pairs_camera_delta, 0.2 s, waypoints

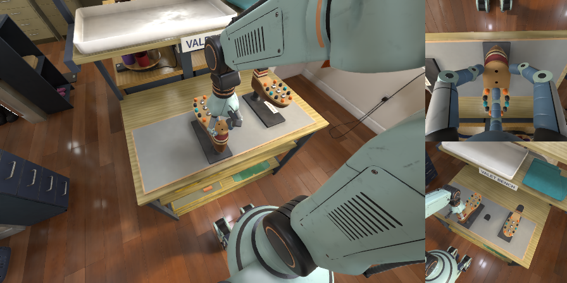R 30 -56 542, 0 53 85, -99 -10 7, 52, tips 0 -33 146, 30 17 146, -30 17 146. Base. Camera 661, 0 -54 -84

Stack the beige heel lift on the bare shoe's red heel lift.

position x=+0 y=+5 z=+8 rotation rx=+0.0 ry=+0.4 rz=-0.3 grip=-15 thumb thumb_x=+0 thumb_y=+6 thumb_z=-1 index index_x=-7 index_y=-4 index_z=-2 middle middle_x=+8 middle_y=-4 middle_z=-2
